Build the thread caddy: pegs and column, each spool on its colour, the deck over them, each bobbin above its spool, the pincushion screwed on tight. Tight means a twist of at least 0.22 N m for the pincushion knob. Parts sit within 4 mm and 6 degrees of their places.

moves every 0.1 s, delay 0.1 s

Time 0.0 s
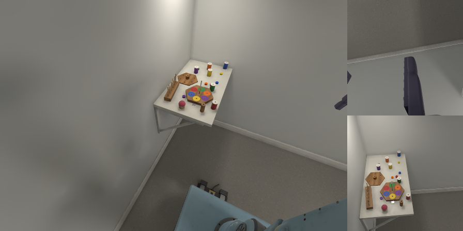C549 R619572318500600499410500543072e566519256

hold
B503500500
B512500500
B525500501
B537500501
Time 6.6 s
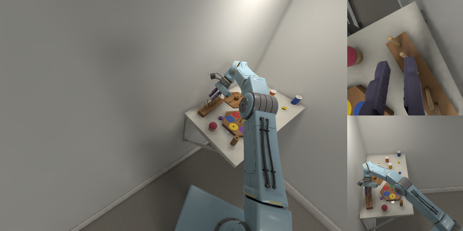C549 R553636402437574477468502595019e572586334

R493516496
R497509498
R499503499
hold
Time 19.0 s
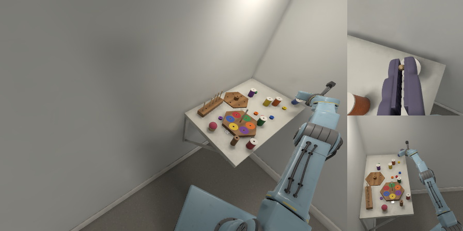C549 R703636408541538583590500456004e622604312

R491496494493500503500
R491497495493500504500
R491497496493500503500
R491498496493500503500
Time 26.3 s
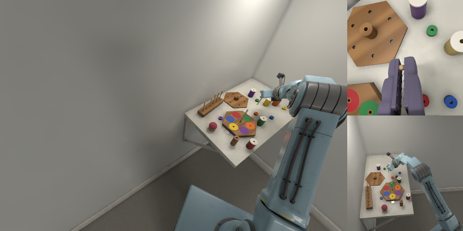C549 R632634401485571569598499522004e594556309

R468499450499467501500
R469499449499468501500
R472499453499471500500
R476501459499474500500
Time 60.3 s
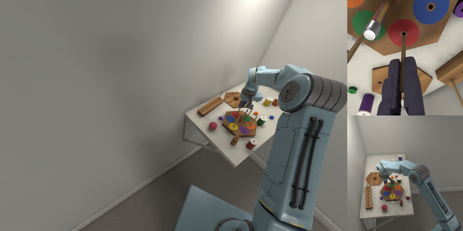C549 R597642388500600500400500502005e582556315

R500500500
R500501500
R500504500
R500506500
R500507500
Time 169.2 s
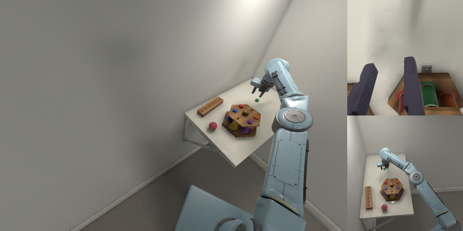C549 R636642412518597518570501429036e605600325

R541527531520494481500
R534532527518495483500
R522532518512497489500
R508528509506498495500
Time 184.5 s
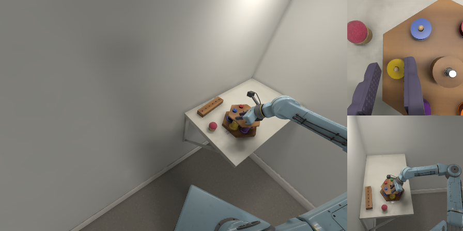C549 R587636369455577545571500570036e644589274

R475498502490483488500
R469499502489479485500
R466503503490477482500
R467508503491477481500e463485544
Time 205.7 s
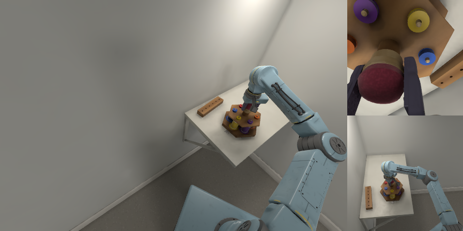C549 R592632374500600500401500511047e629609307

R502500506500533500500
R504500508500541500500e499482497
R506500508500549500500e498479497
R508500508500554500500e498476495
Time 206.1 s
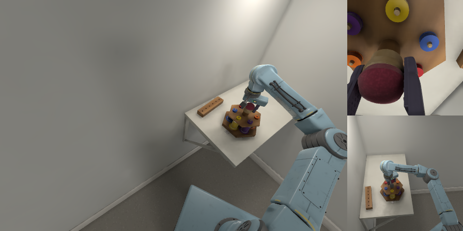C549 R593633377500600500418500557047e628603307

R510500506500554500500e498477495
R511499504500554500500e498476494
R512499502500555500500e498474491
R513499499500555500500e497474492
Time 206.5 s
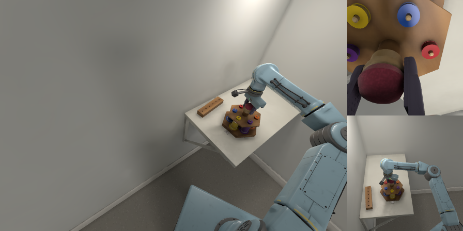C549 R597633380500600500486500599047e627593305

R513499497500555500500e497474490
R512499495500555500500e497473489
R511499493500554500500e496473489
R509499491500554500500e495473488
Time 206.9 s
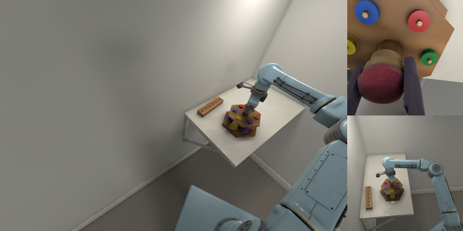C549 R602633378500600500563500577047e625582301

R507499489500554500500e493472488
R505499488500555500500e490471489
R503499488499555500500e487471490
R500499488499554501500e486472491
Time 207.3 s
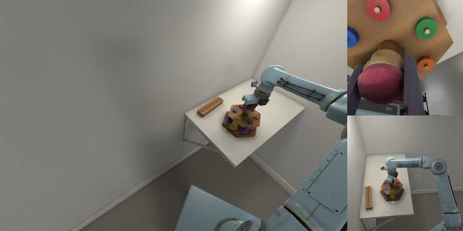C549 R604633374500600500600499506047e622570296

R497499488500554501500e484472491
R495499489500555501500e481472493
R493499490500554501500e479475495
R491499492500554501500e477476497
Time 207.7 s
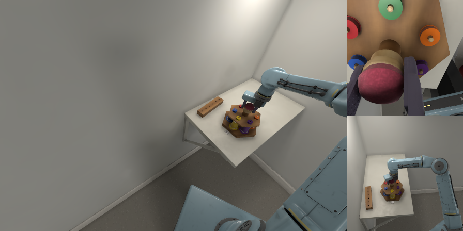C549 R603633370500600500573500432047e615559293

R490499494500555501500e475478500
R489498497500553500500e479484501
R490498499500550500500e488492501
R490498501500546500500e494496501
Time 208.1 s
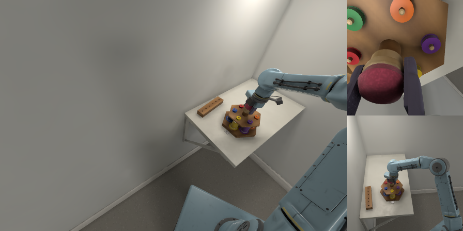C549 R599633368500600500501500400047e605550293

R491498502500543500500e496498502
R492498503500536501500e497500502
R494498503500528501500e498500502
R496498503500519500500e498500502
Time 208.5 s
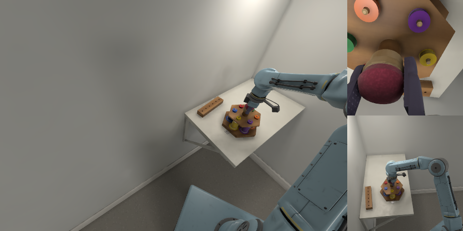C549 R595633369500600500444500417047e603549294

R498498502500509500500
hold
hold
R499498500500500500512
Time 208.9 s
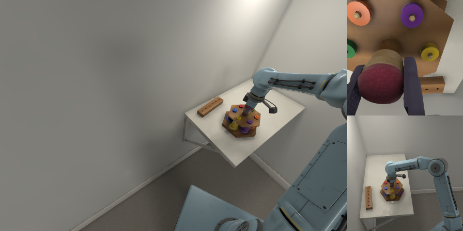C549 R595633369500600499434500425047e603549295

hold
R500499501500499500500
hold
R501501499500496500500
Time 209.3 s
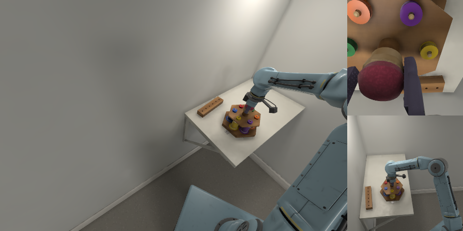C549 R594633369500600500434500425059e603549295

R501501496500489500500
R502501494500480500500
R505500494500469500500
R509500495500460500500e522513493
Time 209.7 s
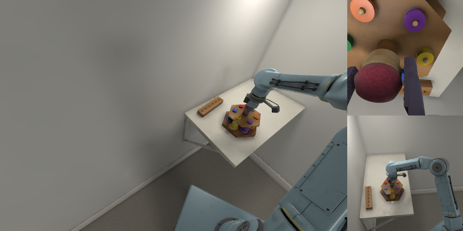C549 R595633367500600500453500412059e605550293

R512501497500452500500e528519493
R513501499500448500500e528522495
R513500502500446500500e527525498
R513500505500444500500e525528500
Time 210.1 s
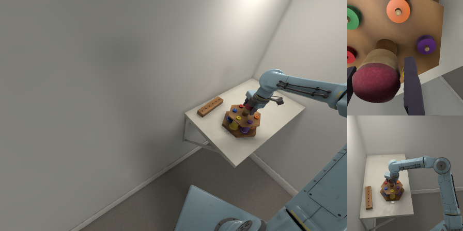C549 R600633367500600500524500403059e615556291

R512501508500445499500e522530504
R509501510500446499500e518531507
R507500511500445500500e515532509
R504500512500444500500e512532511
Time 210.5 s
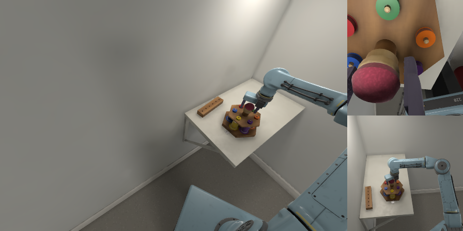C549 R605633370500600500588500453059e625569292

R502500513500445500500e508531514
R499501514500446500500e504531516
R496501513500444499500e501530517
R493501512500444499500e499528516
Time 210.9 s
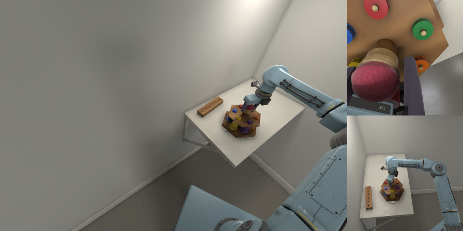C549 R605633377500600500590500544059e629587299

R491500510500446500500e497526516
R489501508500446500500e497526514
R488501506500445499500e496525514
R487500503500444499500e495524514
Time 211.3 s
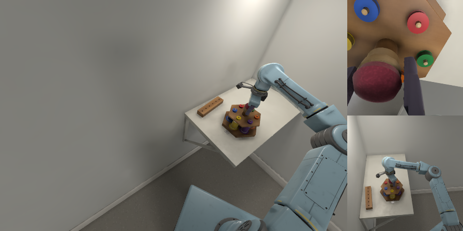C549 R601633380500600501539500592059e628595304

R486500501500444500500e495524512
R486501498500445500500e496521509
R487501495500445500500e497520507
R489500492500446499500e498520506
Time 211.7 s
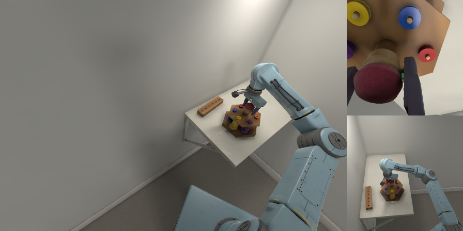C549 R595633380499600500448499585059e626607309

R490500490500445499500e498521505
R493500489500447500500e500515502
R497501490500453500500e505504495
R500499490500462500500e507494492
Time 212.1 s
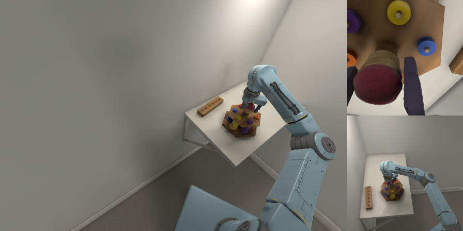C549 R592633376500600500405500531059e626614310

R502500493500472500500e506493493
R503501496500481500484e505494494
R502500498500491500500
hold
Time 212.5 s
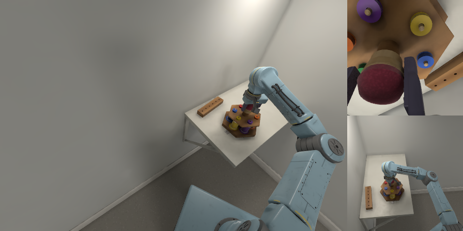C549 R592633373500600500400500493059e629612307

hold
hold
R501500500500500500500
hold
hold
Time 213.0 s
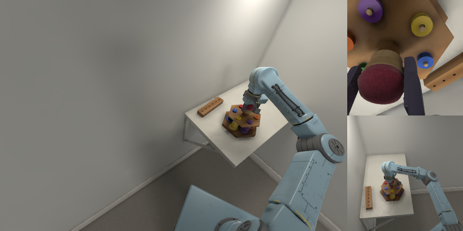C549 R592633373500600500400500493048e629612307

hold
R500500500500500500495
R500500500500503500500
R500500502500511500500
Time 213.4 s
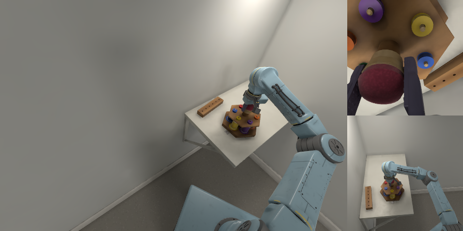C549 R593633373500600500400500493047e629612307

R501500504500521500500
R501500506500531500500
R503500508500540500500
R505500509500548500500e498478497
